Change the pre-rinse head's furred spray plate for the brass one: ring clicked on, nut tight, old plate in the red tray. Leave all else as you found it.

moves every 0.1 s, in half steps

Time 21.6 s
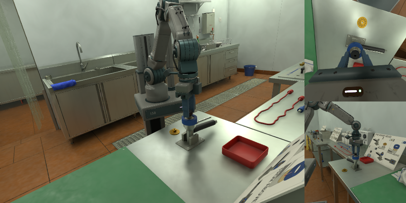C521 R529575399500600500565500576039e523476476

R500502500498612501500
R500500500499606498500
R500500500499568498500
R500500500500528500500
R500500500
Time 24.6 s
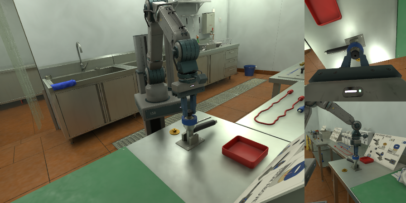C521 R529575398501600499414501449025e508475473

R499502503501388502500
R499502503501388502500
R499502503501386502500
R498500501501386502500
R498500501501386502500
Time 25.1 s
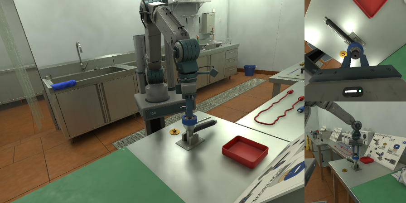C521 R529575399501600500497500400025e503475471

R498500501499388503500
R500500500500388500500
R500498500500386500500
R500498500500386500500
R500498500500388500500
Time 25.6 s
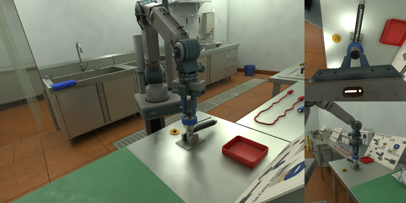C521 R529575399500600500583500444025e498476470

R500496500500388500500
R500496500500386500500
R500496500500394500500
R500496500500432500500
R500496500500472500500
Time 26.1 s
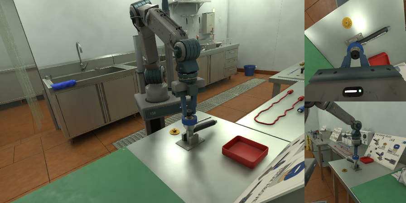C521 R529575399500600500596500528025e492477468

hold
hold
R502496499500500500513
hold
hold
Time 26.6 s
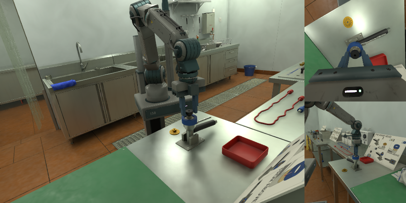C521 R529574399500600500595500531038e492477468

R498500501
R498500501500508500500
R498500501500546500500
R500500500500586500500
R502500499500608500500
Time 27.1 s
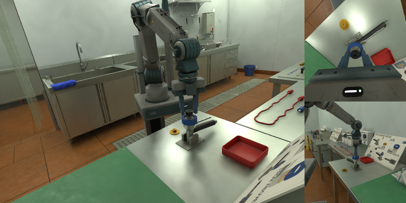C521 R529574399500600500600500501038e494477469

R500500500500612500500
R498502501500614500500
R498502501500614500500
R500500500500614500500
R500498500500612500500
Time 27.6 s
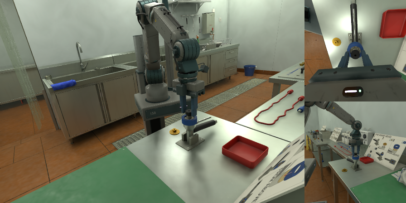C521 R529574399500600500554500416038e500475471

R500500500501612502500
R500500500501614502500
R500500500498614501500
R500500500498612501500
R501500502500612500500
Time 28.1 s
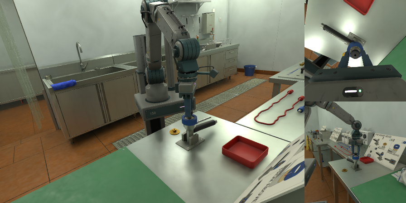C521 R529574399500600500458500409038e505475472

R500502500500614500500
R500500500500614500500
R500500500500612500500
R500500500500612500500
R500500500498614501500
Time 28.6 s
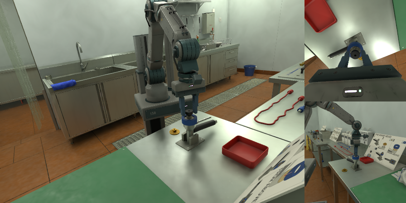C521 R529574399500600500401500486038e510475473

R500500500498614501500
R500500500500614500500
R500500500500612500500
R500500500500612500500
R500500500498614501500
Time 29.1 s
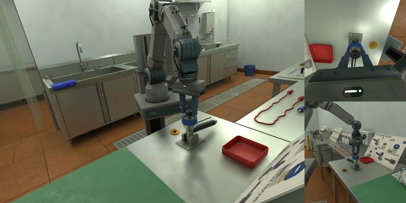C521 R529575399500600500435500576038e515475474

R500500500498614501500
R500500500498612501500
R500500500499612498500
R498500501499614498500
R498500501498614501500
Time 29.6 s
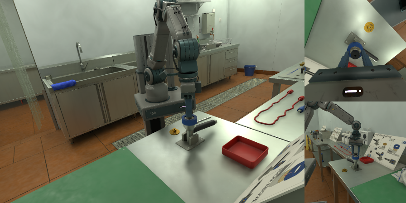C521 R529575399500600500530500595038e520476476

R501500502498614501500
R501500502498612501500
R500500500500612500500
R500500500500606500500
R500500500500568500500
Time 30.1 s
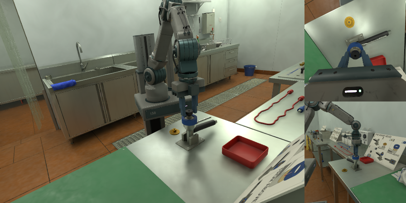C521 R529575399500600500596500527038e527477477

R500500500498528501500
hold
R500500500500500500500
R500500500500498500462
hold
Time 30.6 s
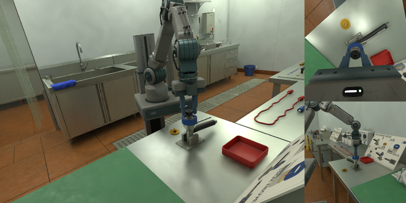C521 R529575399500600500599500515026e528477477

R500500500500500500500
hold
R500500500500492500500
R500500500500456500500
R500500500502416499500
R500500500502396499500
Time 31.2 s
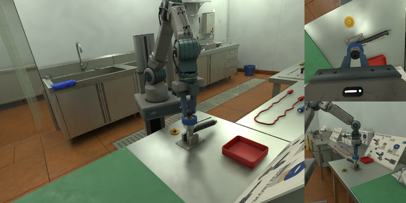C521 R529575399500600500590500543026e526477477

R500500500502392499500
R500500500502390499500
R500500500503388501500
R500500500503390501500
R500502500502390499500
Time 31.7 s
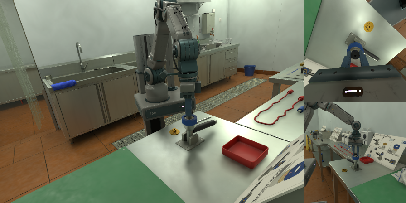C521 R529575399500600500515500599026e519476476

R501502502502390499500
R501502502503390501500
R501502502503390501500
R501502502503390501500
R501502502503390501500
